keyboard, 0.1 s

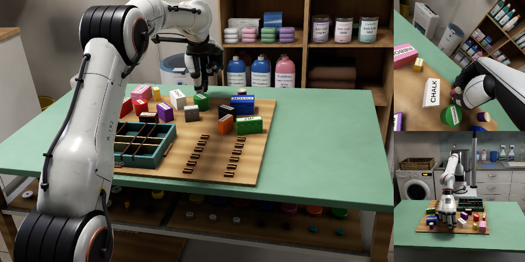R -31 507 1229, 1 100 0, 14 0 99, 18, tips 21 45 177, 34 84 178, 9 85 178, -14 57 94, -30 56 84. Base. Camera 559, -4 47 88, 100 8 0

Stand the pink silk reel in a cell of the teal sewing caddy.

> r9 s1 x17 thumb 0 2 -1 index 0 -1 -1 middle 0 -1 0 ring 0 0 -1 little 0 1 -2
